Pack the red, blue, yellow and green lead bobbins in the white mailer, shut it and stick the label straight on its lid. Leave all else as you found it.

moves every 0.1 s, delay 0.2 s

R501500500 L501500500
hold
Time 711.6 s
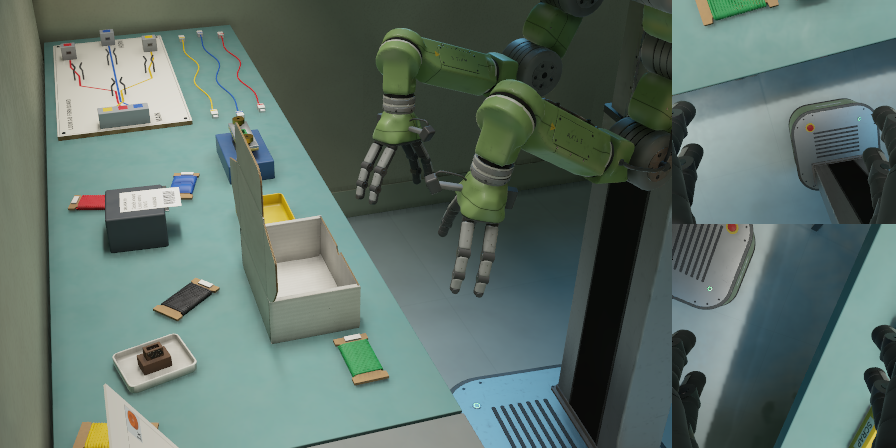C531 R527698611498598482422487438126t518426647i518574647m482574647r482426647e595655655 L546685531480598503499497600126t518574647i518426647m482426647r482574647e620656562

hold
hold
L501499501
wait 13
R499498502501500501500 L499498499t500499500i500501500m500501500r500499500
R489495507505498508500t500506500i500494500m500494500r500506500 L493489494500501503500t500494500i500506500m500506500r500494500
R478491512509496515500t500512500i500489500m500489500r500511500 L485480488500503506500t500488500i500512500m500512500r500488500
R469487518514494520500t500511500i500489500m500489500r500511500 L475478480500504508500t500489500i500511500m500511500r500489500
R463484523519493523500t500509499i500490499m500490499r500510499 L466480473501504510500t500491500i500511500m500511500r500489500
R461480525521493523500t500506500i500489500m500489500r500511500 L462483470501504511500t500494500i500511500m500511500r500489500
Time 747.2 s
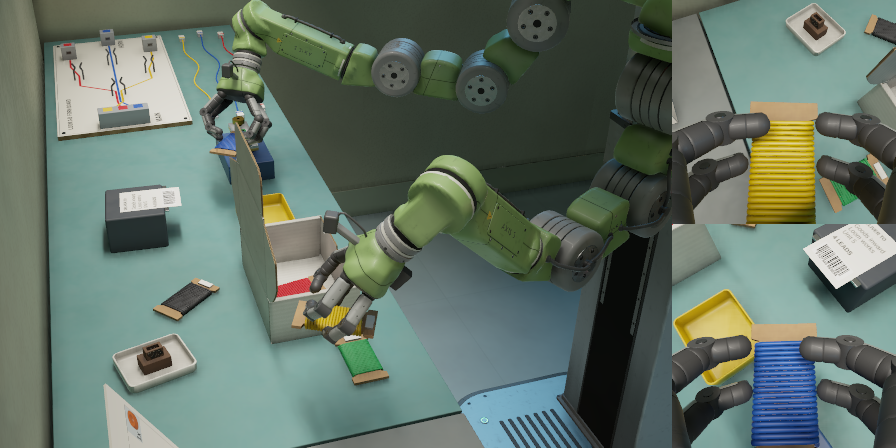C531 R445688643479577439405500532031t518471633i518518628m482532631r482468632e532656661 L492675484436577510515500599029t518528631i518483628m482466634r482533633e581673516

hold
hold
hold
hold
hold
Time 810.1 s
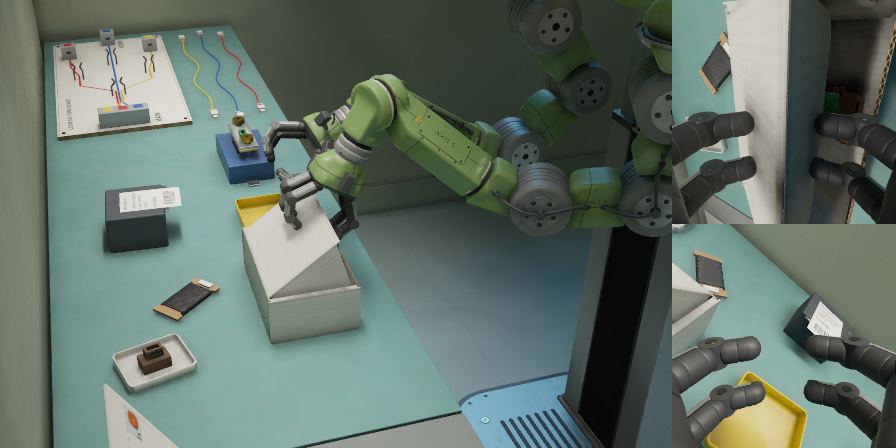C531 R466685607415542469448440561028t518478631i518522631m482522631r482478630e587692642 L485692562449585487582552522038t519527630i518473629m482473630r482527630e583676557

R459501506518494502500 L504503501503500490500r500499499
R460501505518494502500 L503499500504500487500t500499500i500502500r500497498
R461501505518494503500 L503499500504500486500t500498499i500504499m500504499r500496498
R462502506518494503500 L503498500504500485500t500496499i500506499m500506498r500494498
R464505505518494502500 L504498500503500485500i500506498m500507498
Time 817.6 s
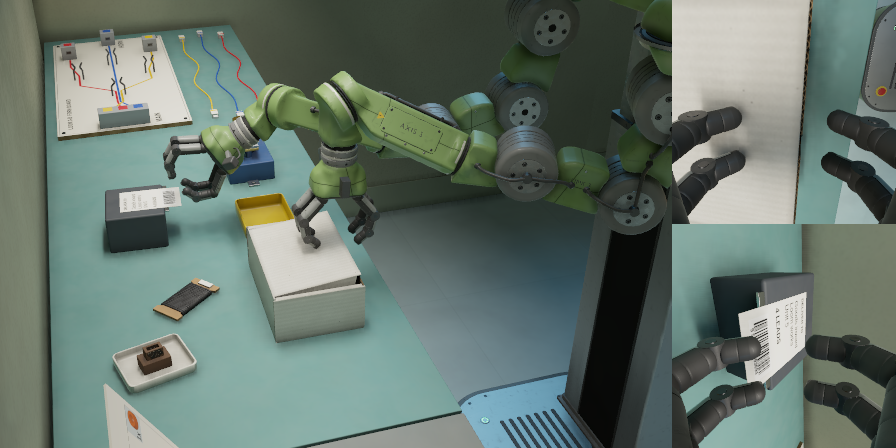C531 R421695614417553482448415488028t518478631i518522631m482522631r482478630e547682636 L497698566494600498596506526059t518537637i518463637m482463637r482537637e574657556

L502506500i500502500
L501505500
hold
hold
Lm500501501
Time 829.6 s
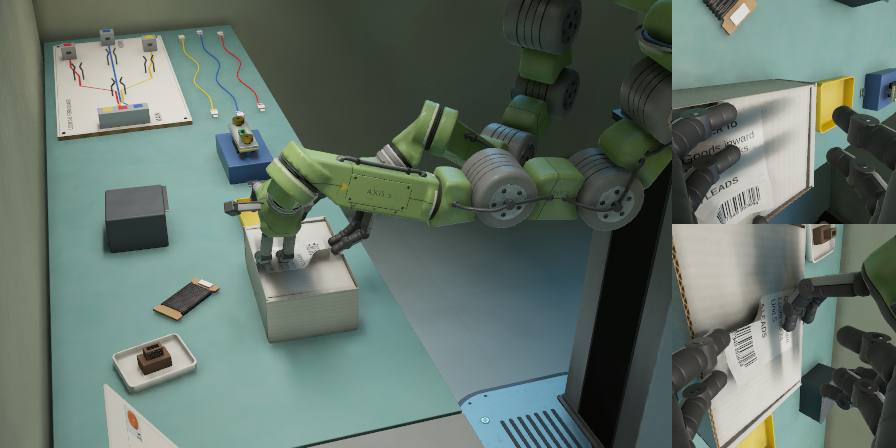C531 R490688561424561480441421484079t519452647i518547646m482547647r482445647e581687626 L469691562475575561487435575070t518543645i518457645m482457646r482543645e559658537

Rr500504500
Rr500506500
Rr500506501
hold
hold
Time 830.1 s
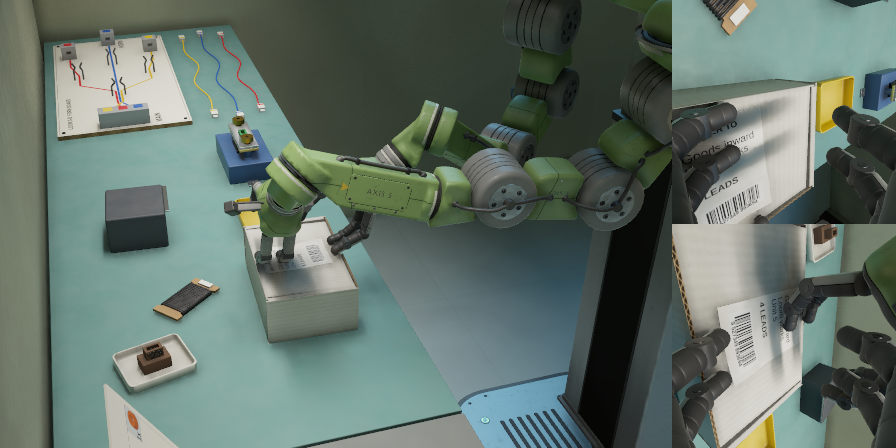C531 R490688561424562480440421484078t519453647i518547646m482547647r482450646e581687625 L469691562475575561487435575070t518543645i518457645m482457646r482543645e559658537

R506493509r500501500 L497497500500501500500t500496496i500504495m500498496r500496495
R512486519500500499500 L494491499499503500500t500492490i500509487m500508487r500490487
R510483530499500497500 L497491499495502498500t500489486i500511486m500514485r500489486
R505483539500500497500 L503494498490500496500t500490490i500510491m500514490r500490491
R497483543501500497500 L506497499487499495500i500504497m500505496r500497497
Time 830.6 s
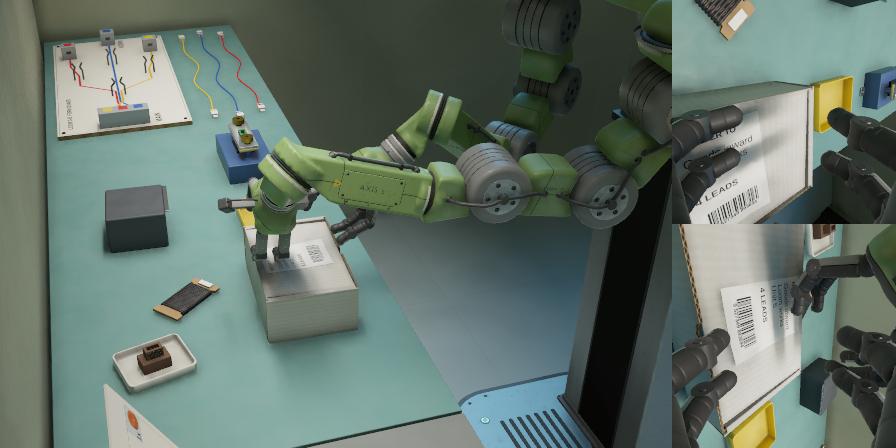C531 R493685566425562480440422484079t519452647i518547646m482547647r482453647e582687628 L467689561477576561488436576055t518536638i518465637m482462638r482535637e557655537

R490483543502500496500 L505498499486499495500i500504499m500504498r500496499e494493510
R484484538503500496500 L505501497486499495500t500497499m500504499
R481485532502501496500 L504503497486499495500t500502504i500509497m500509497r500491497
R482487525502502496500 L505505497486500494500t500506502i500501500m500502500r500498500
R486489519501502497500 L505505498487500494500t500498499
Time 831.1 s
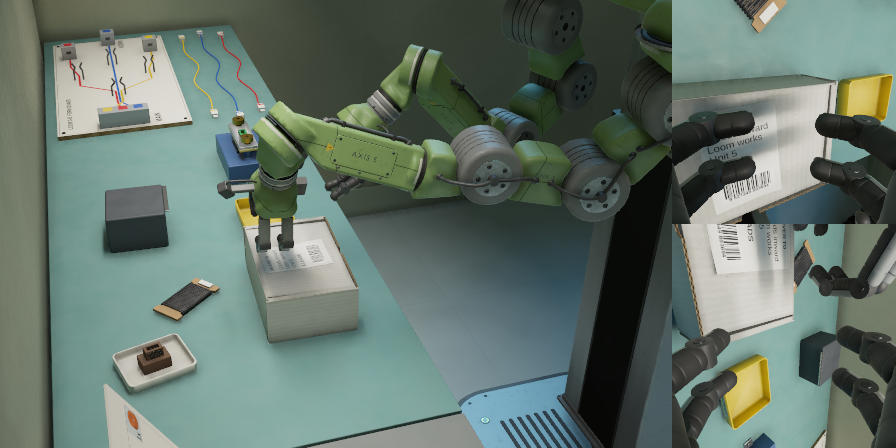C531 R488676587429568481435426482079t519452647i518547646m482547647r482453647e582683634 L469689559484590540482458589038t518527631i518473630m482473630r482527630e554650541

R493493510 L506506498487499495500r500503501
R499498503500501500500 L506507498486499495500m500499501
L506509498486499495500
L505511497487499495500
R501499500 L505516498489500495500
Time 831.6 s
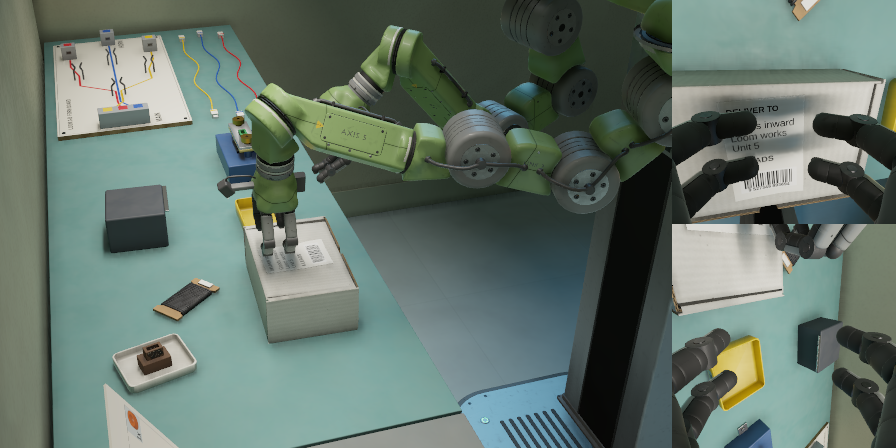C531 R483673594431571483431429483079t519452647i518547646m482547647r482453647e577679633 L472693557494599516478483596036t518526631i518474630m482474630r482526630e552646547

L504519499491500497500
L503517500495500498500
L502511500
L502505500
L502503500
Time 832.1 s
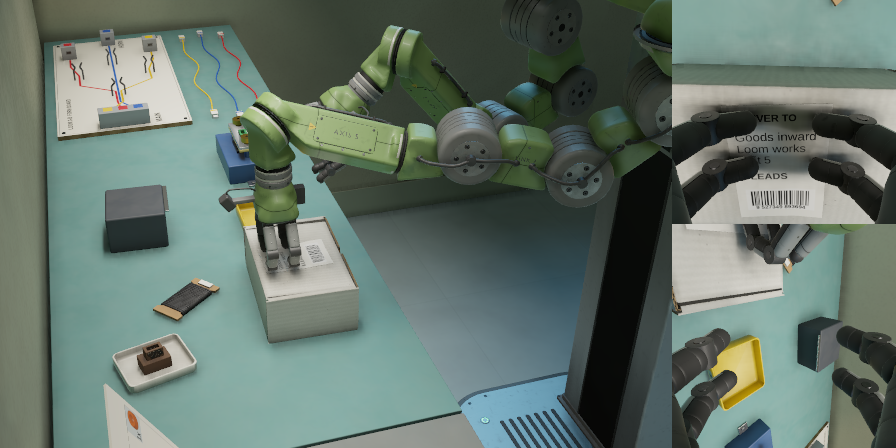C531 R483673594431571483431429483079t519452647i518547646m482547647r482453647e577679633 L473702556501600500477500597036t518526631i518474630m482474631r482526630e550647552

L502497500500500500500i500500501
L504491500
L515489503
L528491506e522512502
L535498508
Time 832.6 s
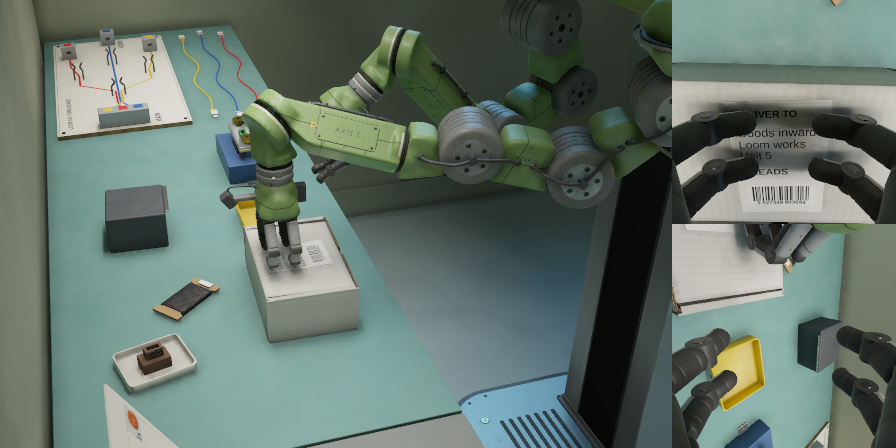C531 R483673594431571483431429483079t519452647i518547646m482547647r482453647e577679633 L474700556500600500477500597036t518526631i518474631m482474631r482526630e550647552

L534504508
L521508505
L507509501
L501508500
L501507500
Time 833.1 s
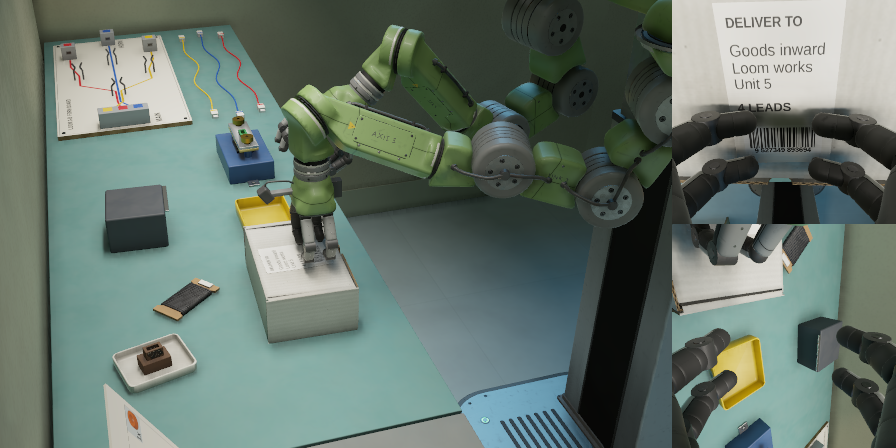C531 R483672594431570483432429483079t519452647i518547646m482547647r482453647e577679633 L488701560499600500477500597036t518526631i518474631m482474631r482526630e563654554

L502504500
hold
L501499500
L501495500m500499501r500500501
L501494500
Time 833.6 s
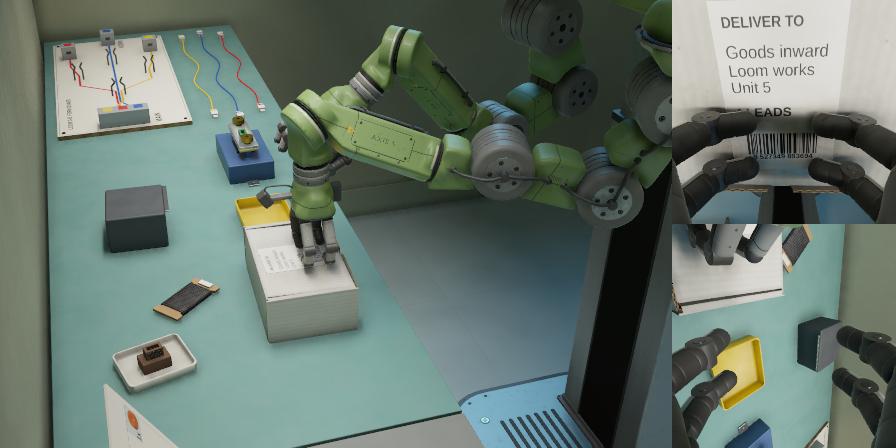C531 R483673594431570483431429483079t519452647i518547646m482547647r482453647e577679633 L488702560500600500477500597035t518526631i518474630m482475630r482526630e563655554

L502496500
hold
hold
hold
hold
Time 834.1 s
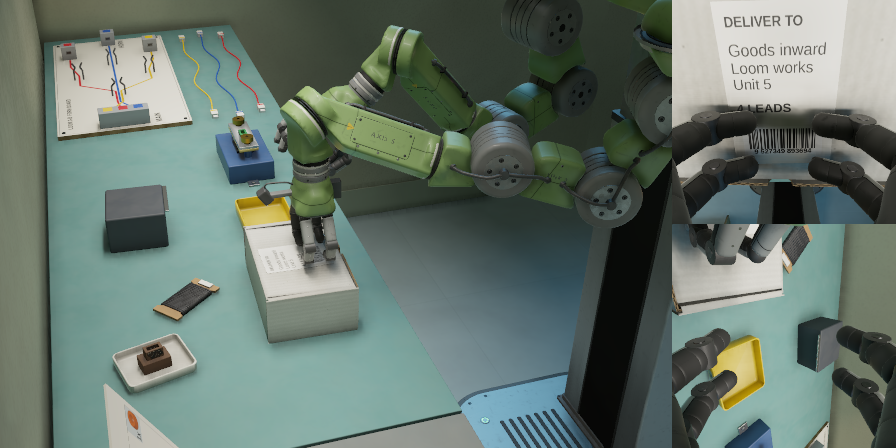C531 R483673594431571483431429483079t519452647i518547646m482547647r482453647e577679633 L488701560500600500477500597036t518526631i518474631m482474631r482526631e563654554

R501500499
hold
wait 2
L501486500t500506500i500495500m500495500r500505500
L501472499500500501500t500509504i500489506m500489506r500511506
L501464494499500506500t500512511i500484514m500486513r500514513
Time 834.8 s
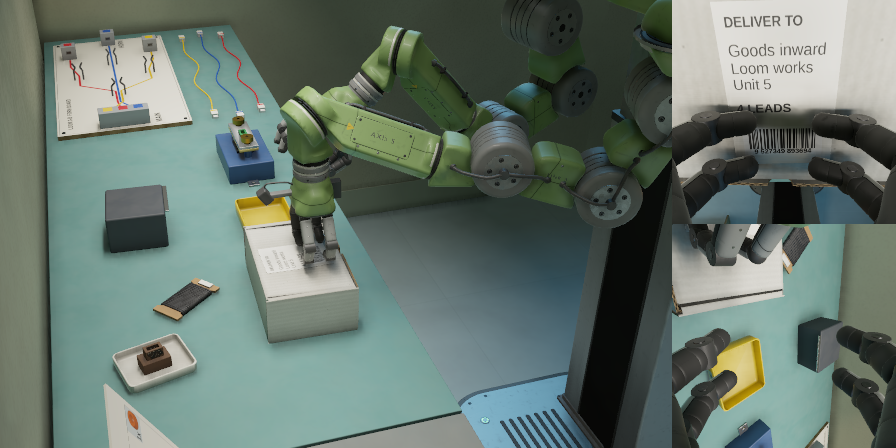C531 R483673594431571483431429483079t519452647i518547646m482547647r482453647e577679633 L488701560501600500477500597036t518526631i518474631m482474631r482526631e563654554

L502465487498501510500t500515514i500487513m500487513r500513513
L503475481497501513500i500489509m500489509r500511509
L504486476497501515500
L506492473497501517500
L508493473497501517500
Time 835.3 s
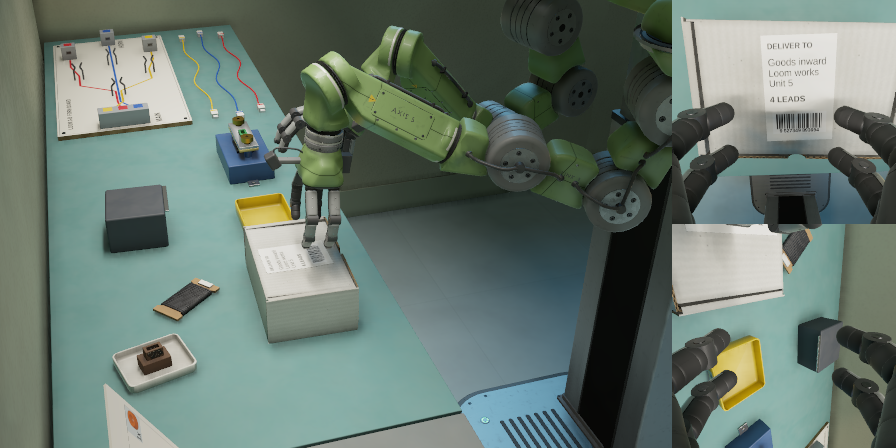C531 R483673594431571483431429483079t519452647i518547646m482547647r482453647e577679633 L488685553484599497478499597075t518545646i518454646m482454646r482546646e568650552

L512489473496500516500t500502500
L516484473495499516500
L518481474495498516500
L519480474496498516500
L517483475496499515500
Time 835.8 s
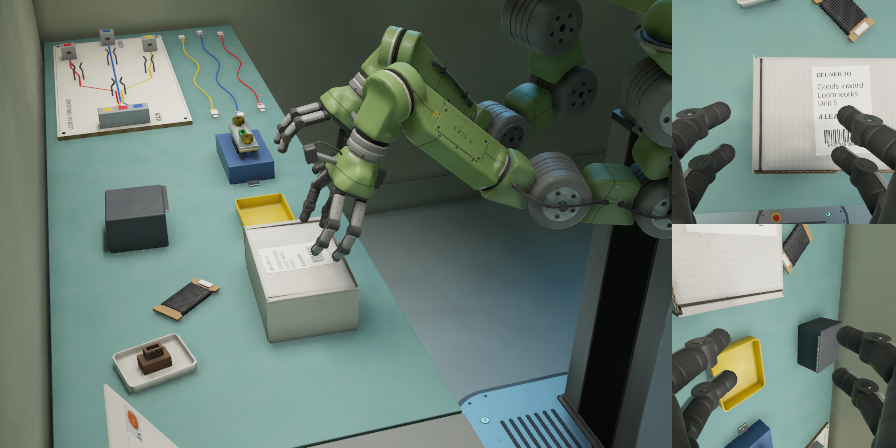C531 R483673594431571483431429483079t519452647i518547646m482547647r482453647e577679633 L493678538454588490478499598079t518547646i518452647m482452647r482548647e584665547

L514489478496499514500
R501500500 L509497484497499511500
L506502490498499509500
L503502495498500505500
hold
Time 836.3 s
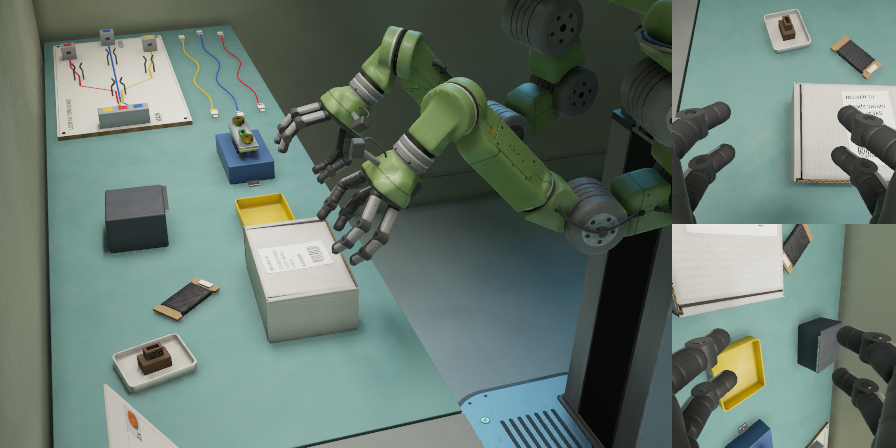C531 R483673594431571483431429483079t519452647i518547646m482547647r482453647e577679633 L499672527433573484477499597079t518547646i518452647m482452647r482548647e598675545

hold
L501500501
hold
hold
hold
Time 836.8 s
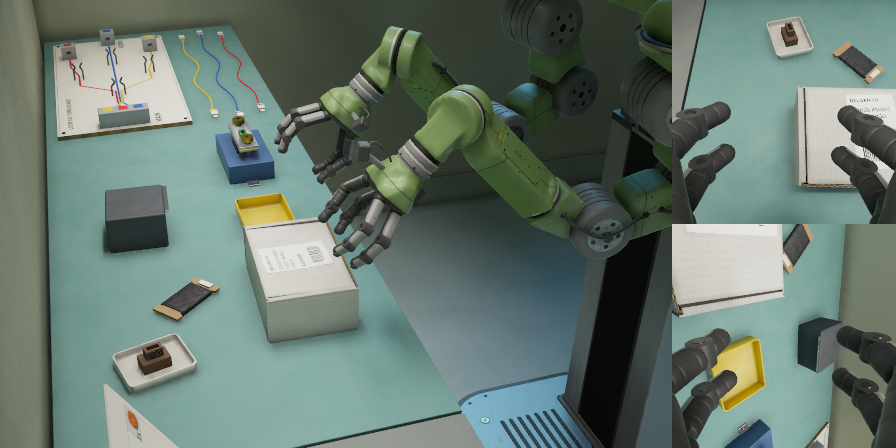C531 R483673594431571483431429483079t519452647i518547646m482547647r482453647e577679633 L500672526431571483477500597079t518547646i518452647m482452647r482548647e601678545

hold
hold
hold
hold
hold
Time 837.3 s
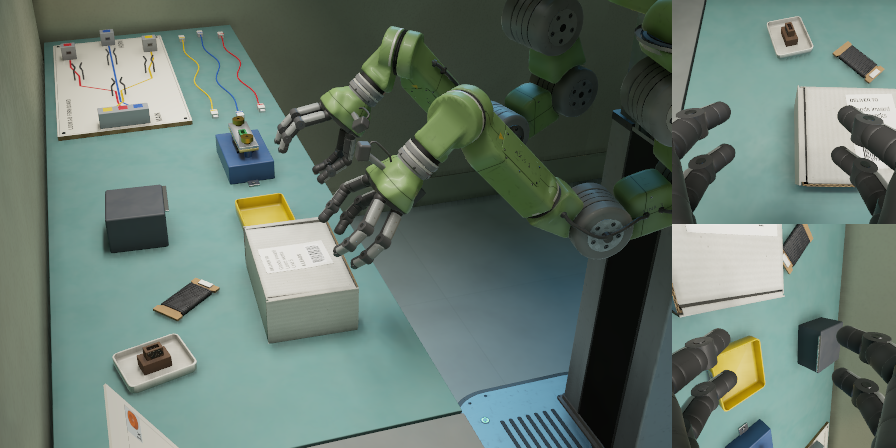C531 R483673594431571483431429483079t519452647i518547646m482547647r482453647e577679633 L500672526431571483477500597079t518547646i518452647m482452647r482548647e601678545

done
